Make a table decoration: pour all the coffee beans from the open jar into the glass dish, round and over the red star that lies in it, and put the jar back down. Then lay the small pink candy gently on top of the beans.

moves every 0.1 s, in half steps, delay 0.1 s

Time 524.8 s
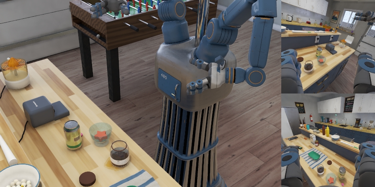C533 R471611574480507402402507520115t500428616i515570617m485570617e519562677 L551648507402507520517470594115t500572616i515429617m485429617e611578535

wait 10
R500504500 L500504500
R500512500e500514500 L500512500e500514500
R500526500e503528501 L500526500e501526502
R501538502e501538502 L500538500e501538502
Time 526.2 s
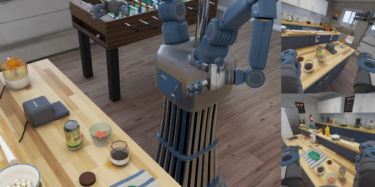C533 R470613574480507402402507520115t500428616i515570617m485570617e519563677 L550651507402507520517470594115t500572616i515429617m485429617e611580535

R503546501e497542497 L501546502e501544496
R500550500e494542496 L503548501e500546494
R499542498e497540499 L502544499e499542498
R500538500e500540500 L500538500e500540500
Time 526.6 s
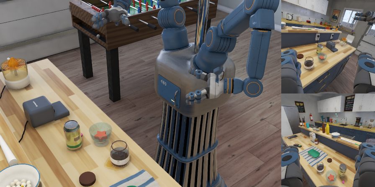C533 R471624574480507402402507520115t500428616i515570617m485570617e519572677 L551661507402507519517470594115t500572616i515429617m485429617e611589534

R501538502e502540499 L500538500e500538500
R501540502e500540500 L500538500e500540500
R502540499e500540500 L500540500e500540500
R500540500e501540502 L500540500e500540500
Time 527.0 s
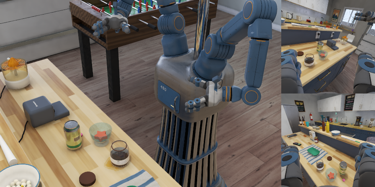C533 R470633574480507402402507520115t500428616i515570617m485570617e519581677 L551670507402507520517470594115t500572616i515429617m485429617e611598534

R502540499e500540500 L501540502e500540500
R501540502e500540500 L501540502e500540500
R501536502e503540501 L500538500e501538502
R500538500e503540501 L500538500e500540500
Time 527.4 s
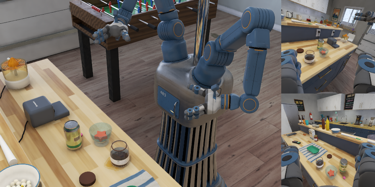C533 R471642574480507402402507520115t500428616i515570617m485570617e518590676 L551679507402507520517470594115t500572616i515429617m485429617e611607534

R500536500e503540501 L500536500e499538503
R500528500e506540506 L500526500e499532509
R500512500e506524506 L500512500e501518508
R501502502
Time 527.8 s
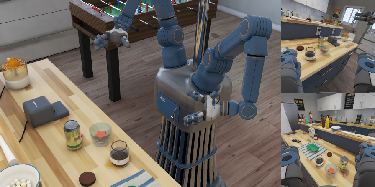C533 R470649574480507402402507520115t500428616i515570617m485570617e519599677 L550686507402507520517470594115t500572616i515429617m485429617e611615535

hold
hold
hold
L500502500
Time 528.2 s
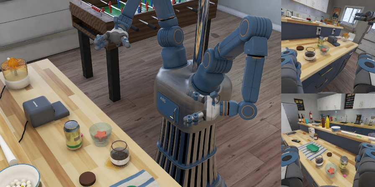C533 R470648574480507402402507520115t500428616i515570617m485570617e520600677 L550686507402507520517470594115t500572616i515429617m485429617e611616535

L492506496
L482512492498502501500
L465520481496504499500
L447530472490506497500
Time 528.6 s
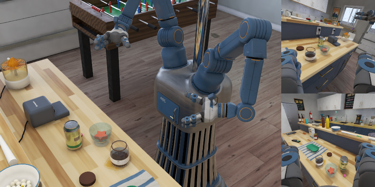C533 R471649574480507402402507520115t500428616i515570617m485570617e520600677 L548688505402507521518471594115t500572616i515429617m485429617e610617534

L435538466486510497500
L426542461483514495500
L424546459483514495500
L424546459483512495500
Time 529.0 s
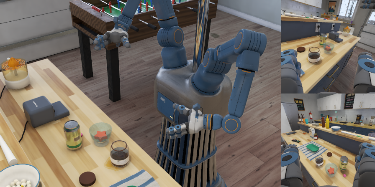C533 R471649574480507402402507520115t500428616i515570617m485570617e520600677 L533696497405512528526481595115t500572616i515429617m485429617e604626524

L423548462483512495500
L424552466481514494500
L426558471481514494500
L428562477483512495500
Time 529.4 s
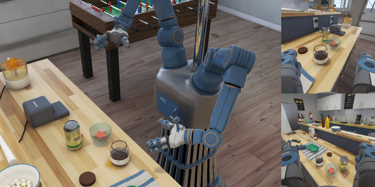C533 R471649574480507402402507520115t500428616i515570617m485570617e520600677 L516708489409520536536492593115t500572616i515429617m485429617e594638515

L433568486486510497500
L439572494489508498500
L449570501
L460562506
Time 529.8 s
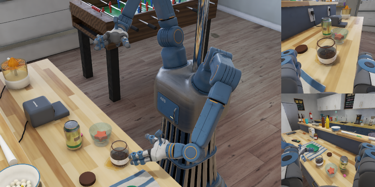C533 R470649574480507402402507520115t500428616i515570617m485570617e520600677 L501723486413525541543500590115t500572616i515429617m485429617e582654509

L473544508
L486528507
hold
L500502500
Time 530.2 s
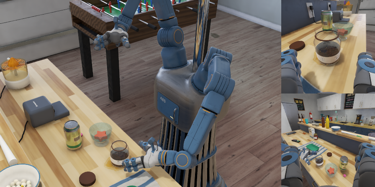C533 R470649574480507402402507520115t500428616i515570617m485570617e520600677 L496732488412526541543500591115t500572616i515429617m485429617e577663508

hold
hold
L493504505t500498500i500503500m500503500
L483508511t500495500i500505500m500505500
L462514518t500495500i500505500m500505500
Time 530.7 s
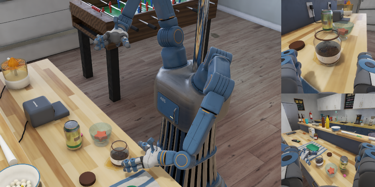C533 R471649574480507402402507520115t500428616i515570617m485570617e520600677 L494733488412526541542500591115t500571616i515431618m485431618e577663508

L447520523t500495500i500504500m500504500
L440518528t500495500i500504500m500504500
L442514529t500495500i500504500m500504500
L457508522t500496500i500504500m500504500
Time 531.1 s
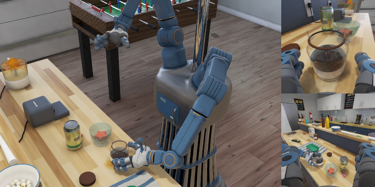C533 R470649574480507402402507520115t500428616i515570617m485570617e520600677 L483736493412525541543500591106t500565616i515437618m485437618e571667509

L475504513t500496500i500504500m500504500
L489502506t500496500i500504500m500504500
Lt500496500i500504500m500504500
L500498500t500496500i500504500m500504500
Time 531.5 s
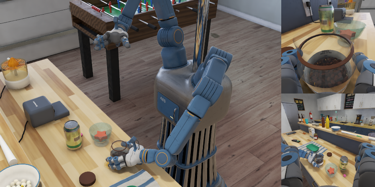C533 R470649574480507402402507520115t500428616i515570617m485570617e520600677 L478738496412526541542500591096t500560616i515441618m485441618e567669510

Lt500496500i500504500m500504500
Lt500496500i500504500m500504500
Lt500496500i500504500m500504500
Lt500496500i500504500m500504500
Lt500496500i500504500m500504500
Lt500496500i500504500m500504500
Lt500496500i500504500m500504500
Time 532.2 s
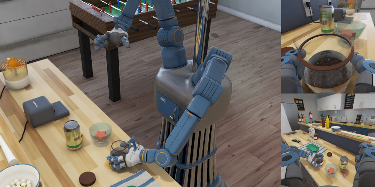C533 R470649574480507402402507520115t500428616i515570617m485570617e520600677 L478738496412526541542500591081t500552616i515449618m485449618e567669510

Lt500496500i500504500m500504500
Lt500496499i500504499m500504499
Lt500496498i500505498m500505498
Lt500495497i500505498m500505498
Lt500500501i500506497m500500501
Lt500496500i500503500m500504500
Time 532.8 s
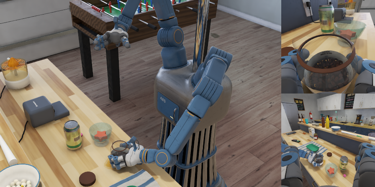C533 R470649574480507402402507520115t500428616i515570617m485570617e520600677 L478738496412526541542500591070t500547614i515455616m485454616e567669510

Lt500489500i500507501m500510500
Lt500481497i500512500m500515498
L500496500t500481496i500514499m500516498
L500486500i500514498m501517497
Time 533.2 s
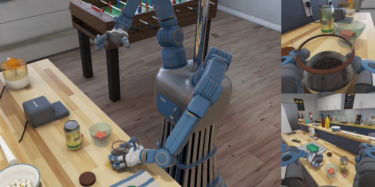C533 R470649574480507402402507520115t500428616i515570617m485570617e520600677 L478738496412526541542500591067t500544615i515456617m484454617e567669510

L501470502i500515497
L499444504501500497500
L498420507507498495500m501518497
L496416518516492490500e502420518
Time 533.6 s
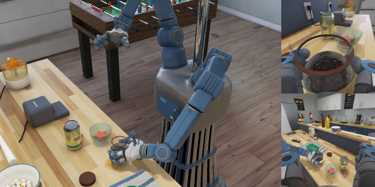C533 R470649574480507402402507520115t500428616i515570617m485570617e520600677 L477729496413526541542499591066t500543614i515456616m484454617e568663510

L491426529524488485500e500422523
L484442540530488483500
L483458547530488483500
L482472551530488483500
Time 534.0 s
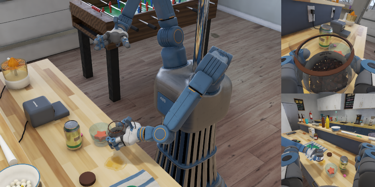C533 R470649574480507402402507520115t500428616i515570617m485570617e519600677 L475714503412528539533477592066t500543614i515456616m485454617e569647515

L483482553530488483500
L483490553531488485500
L483496553531488485500
L484498550531486485500
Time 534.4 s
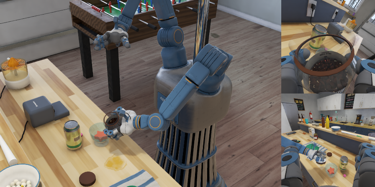C533 R470649574480507402402507520115t500428616i515570617m485570617e519600677 L471711515412530537520452586066t500543614i515456616m485454617e568640519

L483498548531486485500
L483500548531488485500
L483498548531488485500
L485498546531486485500
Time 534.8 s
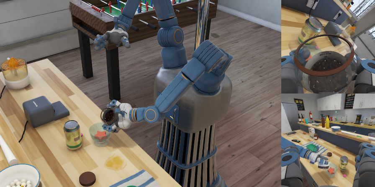C533 R470649574480507402402507520115t500428616i515570617m485570617e519600677 L467711526412532536504432573066t500543614i515456616m485454617e566637521

L486500543531486485500
L486498543531486485500
L486500543531486485500
L486500543531486487500
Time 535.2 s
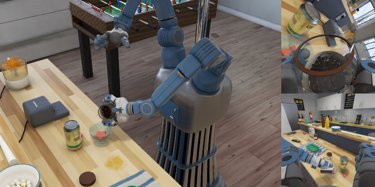C533 R470649574480507402402507520115t500428616i515570617m485570617e519600677 L463711535412534534488417554066t500543614i515456616m485454617e563635523

L486502543531486487500
L484506544529486487500
L485508546526488489500
L489512536516492492500
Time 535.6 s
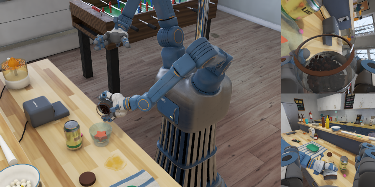C533 R471649574480507402402507520115t500428616i515570617m485570617e519600677 L460712545412535533475408531066t500543614i515456616m485454617e560635525

L493516522507496495500
L497510510
hold
L503498501500500500500
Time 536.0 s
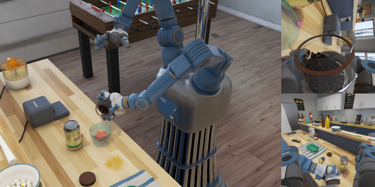C533 R470649574480507402402507520115t500428616i515570617m485570617e519600677 L458714549412536532471408526066t500543614i515456616m485454617e557637526

hold
hold
L500500500
hold
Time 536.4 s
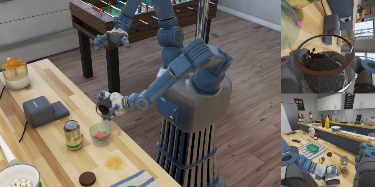C533 R470649574480507402402507520115t500428616i515570617m485570617e519600677 L459714549412536532471408526066t500543614i515456616m485454617e557637526

hold
hold
hold
L497498499506498498500
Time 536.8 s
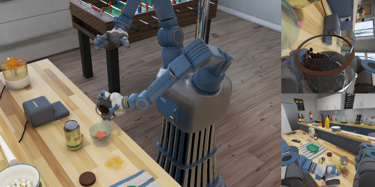C533 R470649574480507402402507520115t500428616i515570617m485570617e519600677 L458714549412536532471408526066t500543614i515456616m485454617e557637526

L493496498513494495500
L488496496523490492500
L485498495528488490500
L487500492530488489500
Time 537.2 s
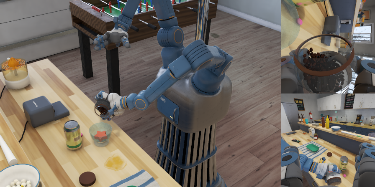C533 R470649574480507402402507520115t500428616i515570617m485570617e519600677 L456714549412536532466407512066t500543614i515456616m485454617e557638525

L488500491532488488500
L490502489530488489500
L490504491526488491500
L492506490526488491500
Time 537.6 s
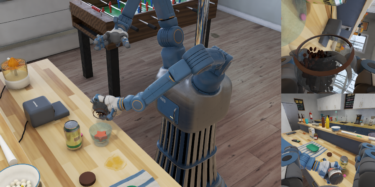C533 R470649574480507402402507520115t500428616i515570617m485570617e519600677 L454715546412536532458410487066t500543614i515456616m485454617e557641523

L493506492524490491500
L495504491523490492500
L494504489523490492500
L494502489523492494500
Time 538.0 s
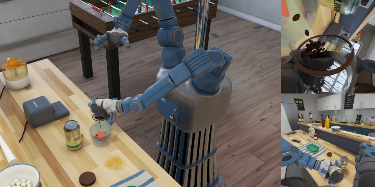C533 R470649574480507402402507520115t500428616i515570617m485570617e519600677 L452716544412536532454417467066t500543614i515456616m485454617e557645521

L494496489523492494500
L496492489524490496500
L498492488525490498500
L497490486525492498500
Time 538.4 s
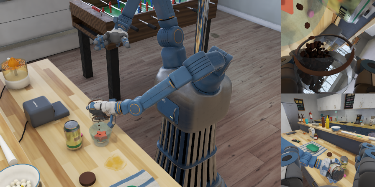C533 R470649574480507402402507520115t500428616i515570617m485570617e519600677 L451716542411533532454427449066t500543614i515456616m485454617e558647520

L497490486525494498500
L499492485525494499500
L499492485524492502500
L499492485524492502500
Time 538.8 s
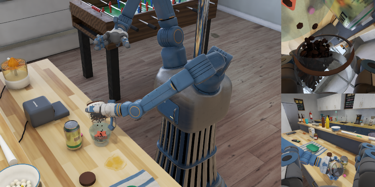C533 R470649574480507402402507520115t500428616i515570617m485570617e519600677 L450714538410528533457439434066t500543614i516456616m485454617e559649518

L502494487526494501500
L503494486526496501500
L503494484524496502500
L502494482525496504500
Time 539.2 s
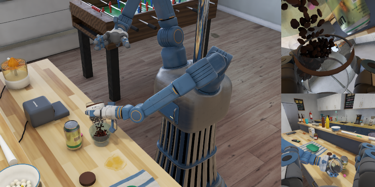C533 R470649574480507402402507520115t500428616i515570617m485570617e519600677 L450713535408520534460452421066t500543614i516456616m485454617e560653516

L503494484525496504500
L505490483527496503500
L507486483527496503500
L508486482529498504500
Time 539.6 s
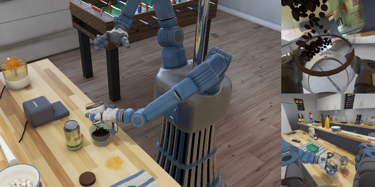C533 R470649574480507402402507520115t500428616i515570617m485570617e519600677 L451711531407511534464468412066t500543614i516456616m485454617e562656515

L508486482530498506500
L511486483532498506500
L514486484532500506500
L511488490525502506500
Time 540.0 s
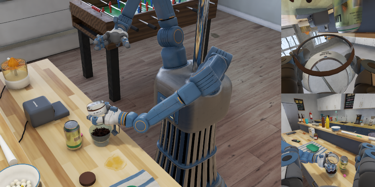C533 R470649574480507402402507520115t500428616i515570617m485570617e519600677 L453708527406499534466489407066t500543614i516456616m485454617e564659513

L507494495517500505500
L504496501510500503500
L503498501
hold
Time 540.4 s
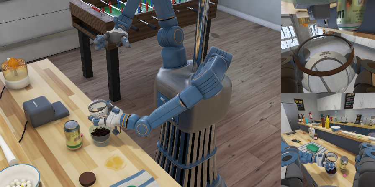C533 R470649574480507402402507520115t500428616i515570617m485570617e519600677 L454707526406493534466499406066t500543614i516456616m485454617e566662512

hold
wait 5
L507498491497500499500
L513498483492500501500
L519500476479500506500
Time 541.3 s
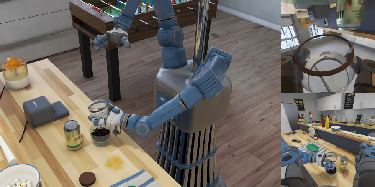C533 R470649574480507402402507520115t500428616i515570617m485570617e519600677 L455707526406493534466498406066t500543614i516456616m485454617e566662511

L522500473464498511500
L521498471452498513500
L520498474443500514500
L521498475442500515500
